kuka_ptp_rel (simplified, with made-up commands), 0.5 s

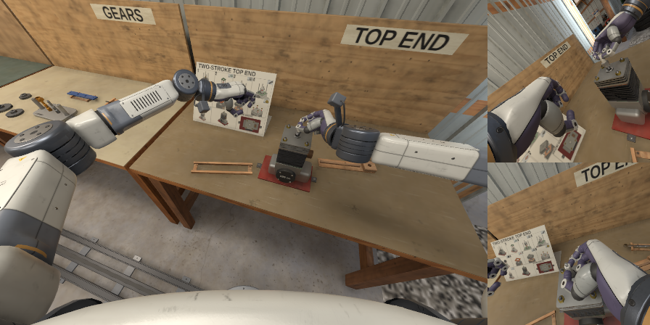R joints 87 63 -100 124 16 -53 149, 597 -183 267, 53 64 -56, 78 -62 4, 1, tips 18 34 106, 19 56 108, 7 45 65, -10 43 57, -21 41 52. L joints 80 30 -80 74 122 -35 -47, 671 -10 267, 19 -47 -87, -31 81 -50, 10, tips 18 -29 106, 18 -65 108, 6 -44 74, -10 -40 66, -21 -39 59. Torso joints 766. Base. Head 0 50. Camera 127 0 633, 64 0 -77, 0 -100 0

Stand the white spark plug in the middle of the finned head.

R: PTP_REL {A1 -0.95, A2 -0.11, A3 -0.02, A4 -0.23, A5 -1.17, A6 0.18, A7 0.58}
R: GRIP(0.3)
L: PTP_REL {A1 0.02, A2 0.01, A3 -0.03, A4 0.04, A5 -0.03, A6 0.03, A7 0.05}
L: GRIP(10.5)
